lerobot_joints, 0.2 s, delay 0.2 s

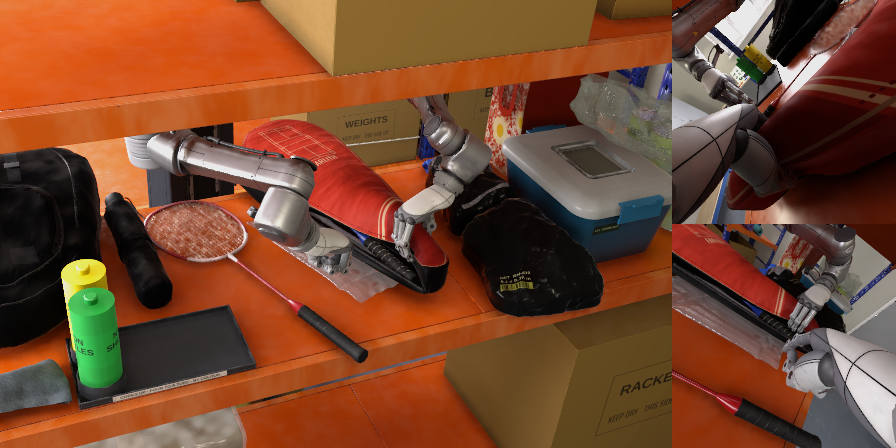R joints 73 56 -60 58 123 -79 -70, 741 -335 96, 0 6 -100, 11 99 6, 0, tips 27 85 102, 31 118 131, 5 43 70, -11 41 64. L joints 84 13 -60 40 113 -69 -76, 761 -99 60, 14 -15 -98, 30 95 -10, 17, tips 15 -26 134, 24 -61 134, 7 -58 139, -11 -65 131. Torso joints 688. Base. Camera 1604 -1270 1064, -56 62 -55, 72 69 5
{"right_j1.pos": 73.4, "right_j2.pos": 56.3, "right_j3.pos": -60.4, "right_j4.pos": 58.3, "right_j5.pos": 123.3, "right_j6.pos": -79.0, "right_j7.pos": -69.6, "right_grip.pos": 0, "right_thumb_x.pos": 27.2, "right_thumb_y.pos": 85.3, "right_thumb_z.pos": 101.8, "right_index_x.pos": 31.0, "right_index_y.pos": 118.4, "right_index_z.pos": 130.9, "right_middle_x.pos": 5.3, "right_middle_y.pos": 43.3, "right_middle_z.pos": 69.8, "right_ring_x.pos": -10.8, "right_ring_y.pos": 40.6, "right_ring_z.pos": 63.7, "left_j1.pos": 84.0, "left_j2.pos": 13.1, "left_j3.pos": -60.1, "left_j4.pos": 40.3, "left_j5.pos": 112.8, "left_j6.pos": -68.6, "left_j7.pos": -75.6, "left_grip.pos": 16, "left_thumb_x.pos": 14.5, "left_thumb_y.pos": -26.0, "left_thumb_z.pos": 134.0, "left_index_x.pos": 23.8, "left_index_y.pos": -61.0, "left_index_z.pos": 133.9, "left_middle_x.pos": 6.9, "left_middle_y.pos": -57.5, "left_middle_z.pos": 138.5, "left_ring_x.pos": -11.0, "left_ring_y.pos": -65.4, "left_ring_z.pos": 131.0, "t1.pos": 687.7, "forward.pos": 0.0, "left.pos": 0.0, "turn_left.pos": 0.0}

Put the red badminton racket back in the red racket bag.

{"right_j1.pos": 74.0, "right_j2.pos": 56.8, "right_j3.pos": -61.2, "right_j4.pos": 56.8, "right_j5.pos": 122.6, "right_j6.pos": -85.4, "right_j7.pos": -70.3, "right_grip.pos": 0, "right_thumb_x.pos": 27.6, "right_thumb_y.pos": 85.3, "right_thumb_z.pos": 102.7, "right_index_x.pos": 31.1, "right_index_y.pos": 118.4, "right_index_z.pos": 131.5, "right_middle_x.pos": 5.4, "right_middle_y.pos": 43.1, "right_middle_z.pos": 68.7, "right_ring_x.pos": -10.8, "right_ring_y.pos": 40.6, "right_ring_z.pos": 63.6, "left_j1.pos": 84.0, "left_j2.pos": 13.0, "left_j3.pos": -59.9, "left_j4.pos": 40.0, "left_j5.pos": 112.9, "left_j6.pos": -68.7, "left_j7.pos": -75.7, "left_grip.pos": 7, "left_thumb_x.pos": 14.8, "left_thumb_y.pos": -31.8, "left_thumb_z.pos": 133.7, "left_index_x.pos": 24.3, "left_index_y.pos": -62.7, "left_index_z.pos": 134.8, "left_middle_x.pos": 5.9, "left_middle_y.pos": -48.5, "left_middle_z.pos": 134.7, "left_ring_x.pos": -11.8, "left_ring_y.pos": -64.3, "left_ring_z.pos": 130.9, "t1.pos": 687.6, "forward.pos": 0.0, "left.pos": -0.1, "turn_left.pos": 0.0}
